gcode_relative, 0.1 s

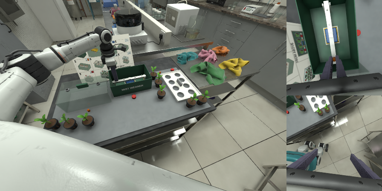R 273 -346 434, 0 0 -100, 0 -100 0, 128. L 562 331 99, 0 0 -100, -84 -55 0, 12. Base. Head 16 52. Camera 143 21 529, 60 17 -78, 28 -96 0

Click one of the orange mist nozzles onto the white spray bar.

T2 G91 G1 X0.0 Y0.2 Z-2.1 A0.0 B0.0 C0.0 S0.3
